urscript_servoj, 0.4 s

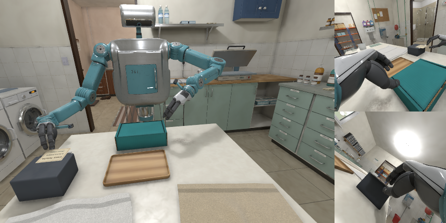R joints 27 20 8 58 115 -43 -101, 637 -327 81, 75 36 -56, 50 24 83, 18, tips 15 31 124, 21 63 125, 4 63 126. L joints 65 52 -80 101 60 -19 50, 531 111 131, 6 -61 -79, -93 25 -27, 41, tips 15 -18 124, 21 -74 125, 4 -74 125. Torso joints 383. Base. Camera 1154 36 384, -93 11 -35, 13 99 -2
servoj([0.4794, 0.3529, 0.1334, 1.0166, 2.0075, -0.7507, -1.7565]) # right
rq_move(208) # right
set_thumb([0.015, 0.031, 0.124]) # right
set_index([0.021, 0.063, 0.125]) # right
set_middle([0.004, 0.063, 0.126]) # right
servoj([1.1327, 0.9012, -1.4006, 1.7710, 1.0404, -0.3272, 0.8752]) # left
rq_move(147) # left
set_thumb([0.015, -0.018, 0.124]) # left
set_index([0.021, -0.074, 0.125]) # left
set_middle([0.004, -0.074, 0.125]) # left
set_torso([0.383])
set_base([0.000, 0.000, 0.0000])

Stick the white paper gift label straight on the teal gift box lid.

servoj([0.5490, 0.3293, 0.1274, 0.9266, 1.9991, -0.7575, -1.7961]) # right
rq_move(209) # right
set_index([0.021, 0.064, 0.126]) # right
set_middle([0.004, 0.064, 0.125]) # right
servoj([1.1317, 0.9015, -1.3993, 1.7726, 1.0382, -0.3282, 0.8770]) # left
rq_move(218) # left
set_thumb([0.015, -0.033, 0.125]) # left
set_index([0.021, -0.061, 0.125]) # left
set_middle([0.004, -0.062, 0.125]) # left
